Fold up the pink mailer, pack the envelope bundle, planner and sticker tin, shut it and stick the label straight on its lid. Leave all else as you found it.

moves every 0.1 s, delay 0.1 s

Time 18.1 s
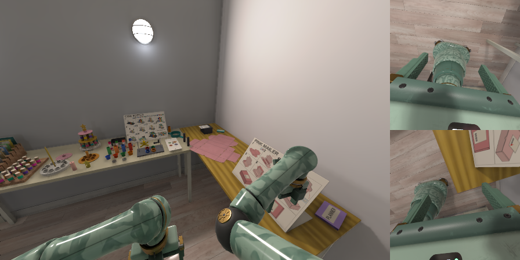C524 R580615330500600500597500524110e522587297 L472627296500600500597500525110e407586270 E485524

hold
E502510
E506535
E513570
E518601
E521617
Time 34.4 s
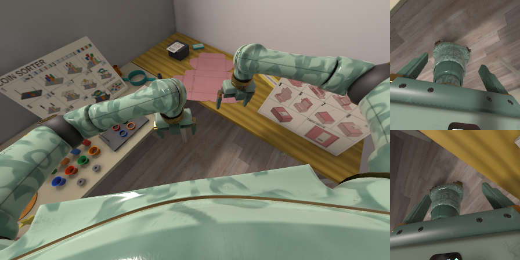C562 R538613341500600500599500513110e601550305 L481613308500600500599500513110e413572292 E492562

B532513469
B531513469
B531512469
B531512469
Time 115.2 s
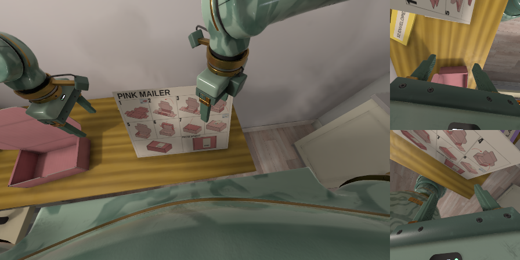C562 R512570304500600500563500578080e583503310 L412587305500600500502500400079e363532252 E492562

R500528500e497515504 L500528500499500500500e498534503
R500526499e497514504 L500527499e498531503
R500522499e497513503 L500523499e498528502
R500518499e498510502 L500517499501500500500e497526501
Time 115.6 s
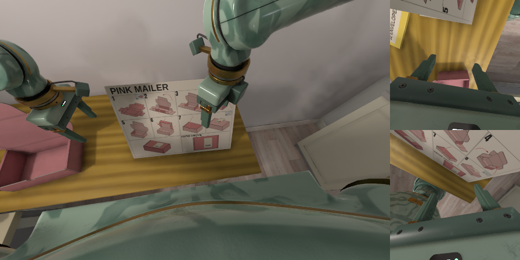C562 R512571300500600500563500578080e582499307 L412588301500600499502499400079e363536249 E492562

R500511499e499505499 L501510499e498521501
R500503499e500499498 L501503499e499511501
hold
hold
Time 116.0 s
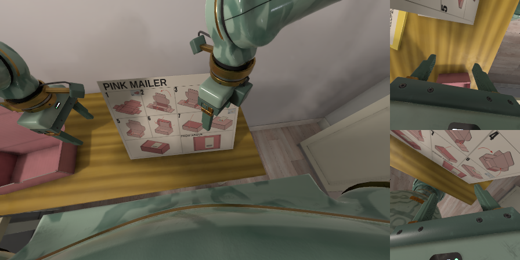C562 R512569298500600500563500578080e582495305 L413586299500600500502500400079e363536247 E492562

hold
hold
R514481501500503500530 L489497509500500500529
R527462503501507501500 L478494517
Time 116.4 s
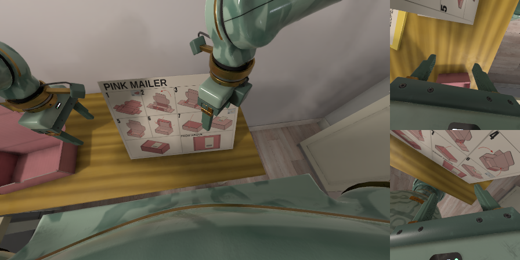C562 R514567298500600500564500577081e585494303 L411586300500600499502499400087e363536247 E492562

R534454506501509501500 L475493522
R534457510501508500500 L477495525
R533463519500508500500 L480498528
R531471528500508500500 L484500530
